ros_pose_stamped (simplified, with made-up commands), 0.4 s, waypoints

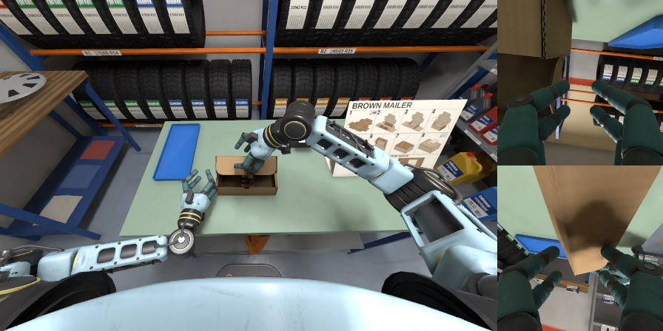R 448 20 1074, 17 57 -80, -98 0 -21, 49, tips 18 -33 131, 19 33 131, -19 33 131, -19 -33 131. L 422 158 1000, 99 -6 -9, 6 99 -9, 25, tips 19 21 131, 19 -20 131, -19 -21 131, -19 21 131. Base. Head 0 55. Camera 124 0 1491, 57 0 -82, 0 -100 0
right_pose: {position: {x: 0.4483, y: 0.0196, z: 1.0745}, orientation: {x: -0.691, y: 0.650, z: 0.140, w: 0.283}}
right_gripper: {position: 0.0494}
right_thumb: {thumb_x: 0.0184, thumb_y: -0.0326, thumb_z: 0.1314}
right_index: {index_x: 0.0186, index_y: 0.0330, index_z: 0.1312}
right_middle: {middle_x: -0.0186, middle_y: 0.0329, middle_z: 0.1312}
right_ring: {ring_x: -0.0186, ring_y: -0.0326, ring_z: 0.1311}
left_pose: {position: {x: 0.4220, y: 0.1580, z: 0.9999}, orientation: {x: -0.011, y: 0.739, z: -0.053, w: 0.671}}
left_gripper: {position: 0.0255}
left_thumb: {thumb_x: 0.0185, thumb_y: 0.0214, thumb_z: 0.1308}
left_index: {index_x: 0.0186, index_y: -0.0203, index_z: 0.1306}
left_middle: {middle_x: -0.0186, middle_y: -0.0209, middle_z: 0.1309}
left_ring: {ring_x: -0.0186, ring_y: 0.0212, ring_z: 0.1308}
base: {forward: 0.0000, left: 0.0000, turn_left: 0.000}
head: {pan: 0.001, tilt: 0.959}

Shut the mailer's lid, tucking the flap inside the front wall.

right_pose: {position: {x: 0.4492, y: 0.0210, z: 1.0737}, orientation: {x: -0.691, y: 0.650, z: 0.140, w: 0.283}}
right_gripper: {position: 0.0488}
right_thumb: {thumb_x: 0.0184, thumb_y: -0.0328, thumb_z: 0.1314}
right_index: {index_x: 0.0186, index_y: 0.0327, index_z: 0.1312}
right_middle: {middle_x: -0.0186, middle_y: 0.0332, middle_z: 0.1313}
right_ring: {ring_x: -0.0186, ring_y: -0.0329, ring_z: 0.1312}
left_pose: {position: {x: 0.4784, y: 0.2153, z: 1.0093}, orientation: {x: -0.125, y: 0.814, z: -0.184, w: 0.537}}
left_gripper: {position: 0.0259}
left_middle: {middle_x: -0.0186, middle_y: -0.0217, middle_z: 0.1308}
left_ring: {ring_x: -0.0186, ring_y: 0.0210, ring_z: 0.1310}
base: {forward: 0.0001, left: -0.0001, turn_left: 0.000}
